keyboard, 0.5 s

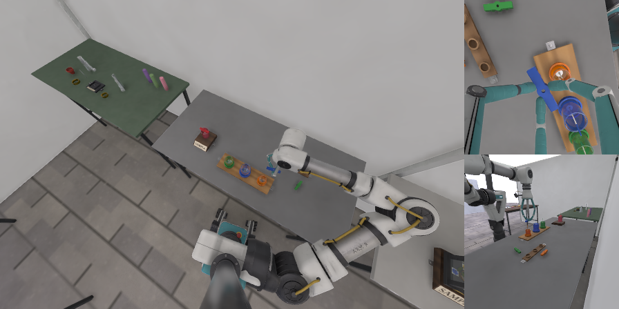R 216 777 276, 0 100 0, -98 0 -19, 18, tips 0 -16 198, 15 8 199, -13 6 198. Base. Camera 943, 0 91 42, 100 1 0

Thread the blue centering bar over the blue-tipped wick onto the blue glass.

> a105 r2 w28 e8 x15 middle 0 1 0
